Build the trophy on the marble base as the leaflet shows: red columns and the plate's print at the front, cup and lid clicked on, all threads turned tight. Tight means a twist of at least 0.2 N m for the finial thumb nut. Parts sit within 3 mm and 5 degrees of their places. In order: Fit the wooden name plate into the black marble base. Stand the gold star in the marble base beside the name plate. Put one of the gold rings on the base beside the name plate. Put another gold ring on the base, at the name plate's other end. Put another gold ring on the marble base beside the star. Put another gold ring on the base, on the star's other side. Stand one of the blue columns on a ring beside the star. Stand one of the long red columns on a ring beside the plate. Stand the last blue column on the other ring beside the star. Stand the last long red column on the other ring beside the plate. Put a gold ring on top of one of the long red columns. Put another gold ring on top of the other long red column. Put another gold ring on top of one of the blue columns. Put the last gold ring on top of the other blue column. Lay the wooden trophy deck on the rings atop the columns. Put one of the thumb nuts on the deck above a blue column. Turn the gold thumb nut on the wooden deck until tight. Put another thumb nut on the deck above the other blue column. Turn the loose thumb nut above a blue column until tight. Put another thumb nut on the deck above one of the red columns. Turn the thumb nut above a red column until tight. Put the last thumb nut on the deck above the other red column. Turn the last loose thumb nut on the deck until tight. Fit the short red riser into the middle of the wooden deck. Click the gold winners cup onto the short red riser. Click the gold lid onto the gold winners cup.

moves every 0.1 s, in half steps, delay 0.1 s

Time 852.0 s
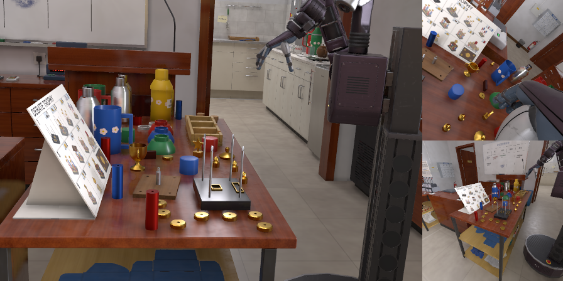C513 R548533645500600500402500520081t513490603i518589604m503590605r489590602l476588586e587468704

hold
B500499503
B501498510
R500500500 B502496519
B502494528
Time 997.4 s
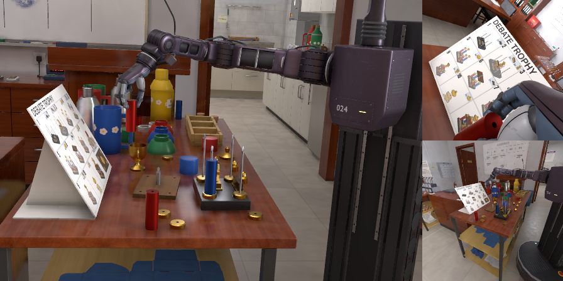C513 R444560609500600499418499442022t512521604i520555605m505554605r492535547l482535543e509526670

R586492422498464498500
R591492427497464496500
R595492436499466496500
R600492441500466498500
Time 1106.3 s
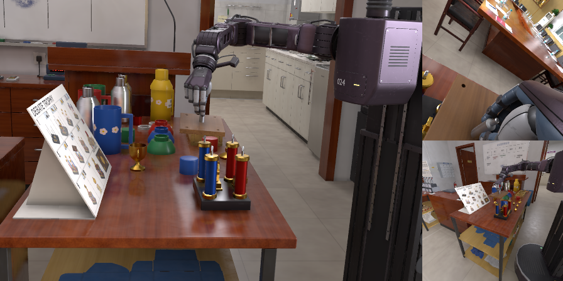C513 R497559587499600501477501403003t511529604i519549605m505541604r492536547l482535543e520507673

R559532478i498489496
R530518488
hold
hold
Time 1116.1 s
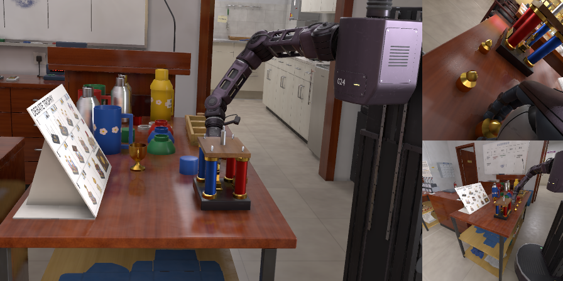C513 R507615659500600500498500400019t513521604i519553605m505553605r492533552l483534547e543519697

R500480498500496500500m500495499r500500498
R502460498500492500500i500496499r500501498l500500498
R502434498500486500500
R499416486500478500500t501509498l500501499
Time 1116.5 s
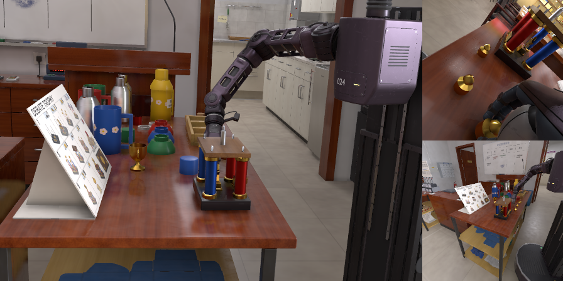C513 R507611659499600500501500400019t513522604i519553605m505554605r492534549l482534545e545517698

R495404466500468500500t501510497m500494497r499501499l500501499
R492412440502464498500t501511497i499495499
R488430417502462498500l500501499
R482444402500464500500r500501499
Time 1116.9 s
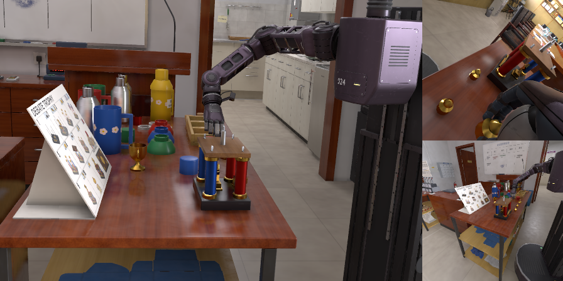C513 R506592653499600500522500402018t513522604i520553605m505553605r492535548l482535543e548514700

R481452396500466500500
R482456391500466500500e428502447
R484458391500466500500e426498437
R483456393500466500500e427492429
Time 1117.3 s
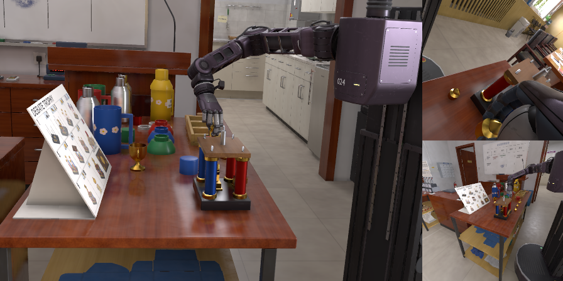C513 R503582631499600501546501411018t513522604i520552605m505553605r492536547l482535543e536515692

R483456393498466498500
R483456393498466500500
R485456393500466500500
R490464416500474500500
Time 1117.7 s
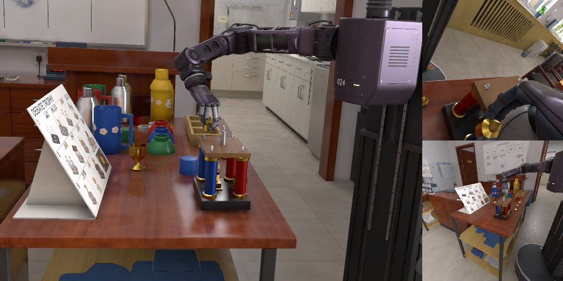C513 R499572609500600500567500426018t513522604i520552605m505553605r492536547l482535543e521513675

R496482458
R500496492
hold
hold
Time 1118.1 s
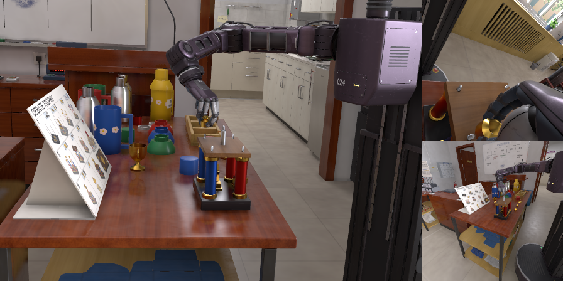C513 R497568598500600500575500434018t513522604i520552605m505553605r492536547l482535543e515513664

R502516500
R502532500
R502532502
R502520502
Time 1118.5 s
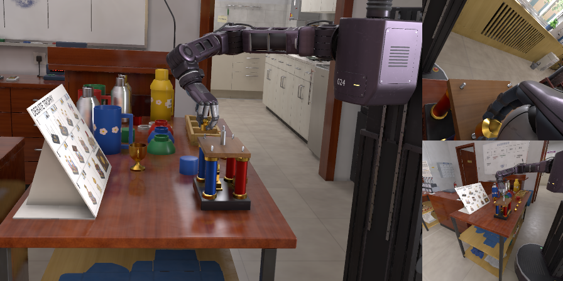C513 R498572598500600500575500434018t513522604i520552605m505553605r492536547l482535543e515514664

R502510500
hold
hold
hold
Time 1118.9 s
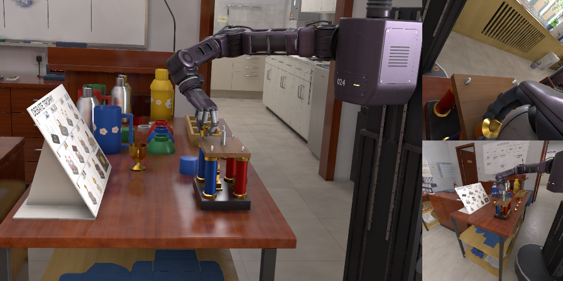C513 R498575598500600500575500434018t513522604i520552605m505553605r492536547l482535543e515516664

hold
Rt499511498
hold
hold
hold
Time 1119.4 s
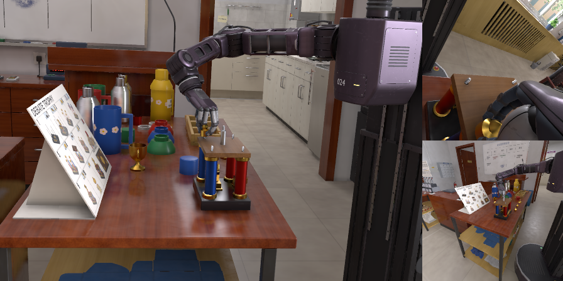C513 R498574598500600500575500434018t512522604i520552605m505554605r492536547l482535543e515516664

hold
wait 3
Rt501511497
hold
hold
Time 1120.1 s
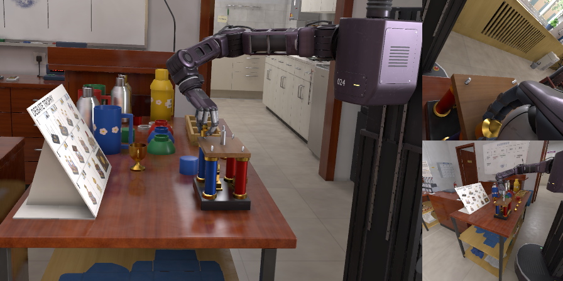C513 R498574598500600500575500434018t512522604i520552605m505554605r492536547l482535543e515516664

hold
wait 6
R502502498t502517495i499493498m499491497
R502506498t502519494i499491497m499490496
R502506498t502520494i499490497m500488496
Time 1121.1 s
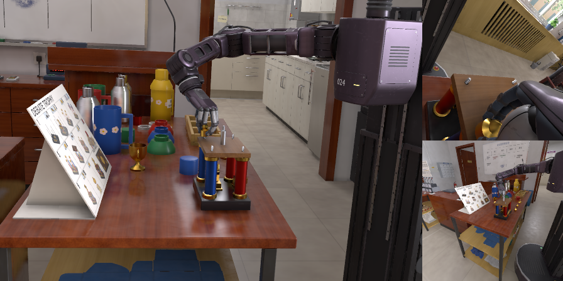C513 R498575598500600500575500434018t512522604i520552605m505554605r492536547l482535543e515516664

R502504498500506500500
R499502496502542500500e514488530
R500502498502582500500
R500502498500602502500
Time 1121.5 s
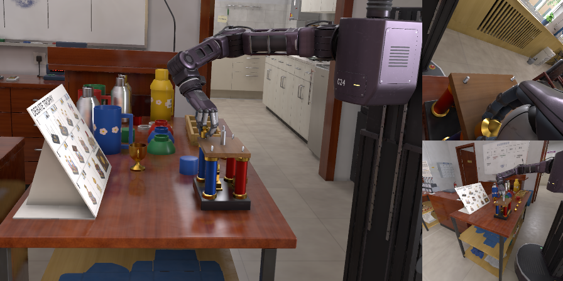C513 R498576598500600500566500425017t513522604i520551605m506553605r492536547l482535543e516515666

R498502500500604502500
R498502500498596500500
R498502500498586500500e520482531
R500502500498580500500
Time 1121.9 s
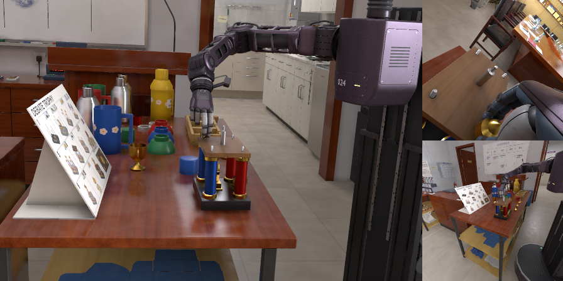C513 R497576598499600501501501400017t513522604i520551605m506553605r492536547l482535543e523513677

R500504500500580500500
R500502500500580500500
R500502500500590500500
R500502500500600500500t502519494i498492497m498490495e488550480
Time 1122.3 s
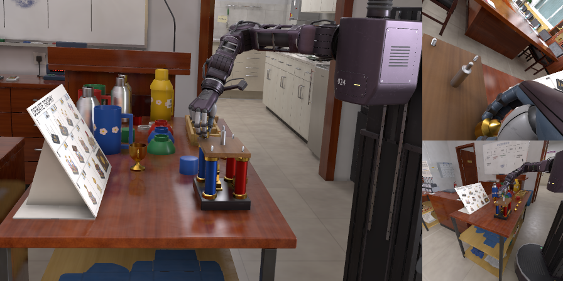C513 R497575598500600501446501416017t513523604i520551605m506553605r492536547l482535543e524512680

R500502500498588502500t501509498i499496499m499495498
R500502500500562502500t500499500i500501500m501500500
R500502500500534502500t500497500i500503500m501503500
Rt500496500i500505500m501505500
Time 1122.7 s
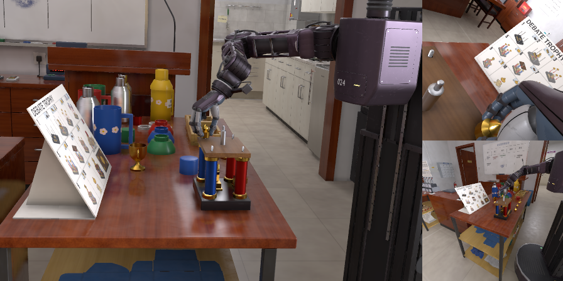C513 R497576598500600500408500460019t513521605i520552605m506553605r492536547l482535543e521519675

R502500500502470500500t500496500i500507500m500507500r500499502l500499501
R504500499502422498500m499505500r500498505l500498504
R504500499502402500500t500501500m499502500r500500504l500499503e527470542
R502498500500404500500r500500502l501498503
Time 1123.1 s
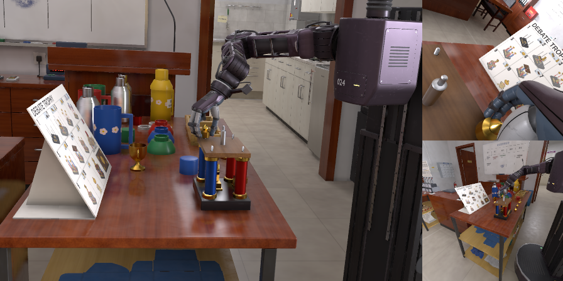C513 R497576598501600501418501443030t512517605i520559605m506560605r492534549l482534544e523519678

R500496498500410500500r500500502l501498503
R499496496498416500500
R500498498498418500500r500500502
R500498498498414500500r500500502
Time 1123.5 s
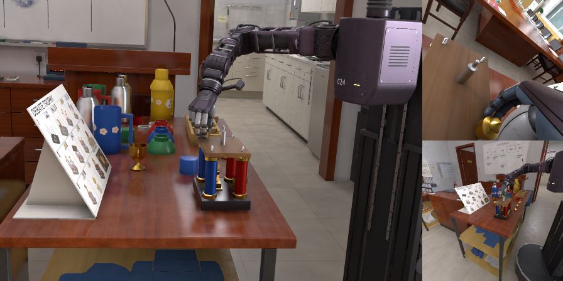C513 R497576598500600502470502405029t513518605i520560605m506560605r492534553l482532548e525514680

R502498498500404498500l500501501
R504498497500394498500t500505500i500496500m500495500r500500502l500501502
R504498497498388498500l500501501
R504498497498400500500t500505500i499496500m500495500
